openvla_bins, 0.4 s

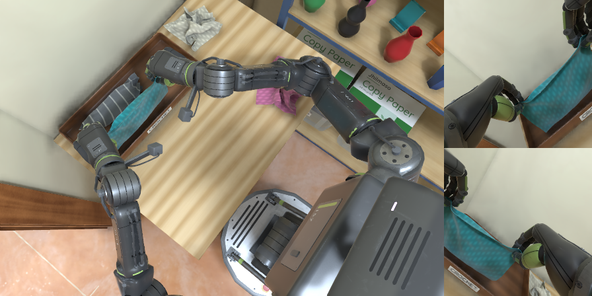R -172 -184 802, -39 3 92, -79 -53 -32, 0, tips 16 42 123, 21 55 125, 4 51 125, -12 48 121, -27 50 110. L -304 -30 777, -28 -9 96, 56 80 23, 0, tips 16 -43 122, 21 -57 125, 4 -57 124, -13 -54 122, -28 -55 109. Base. Camera 933, 1 -25 -97

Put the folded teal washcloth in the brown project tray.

134 133 135 128 131 127 0 128 128 128 128 128 128 128 128 128 128 128 128 128 128 128 134 134 135 125 129 129 0 128 128 128 128 128 128 128 128 128 128 128 128 128 128 128 128 128 128
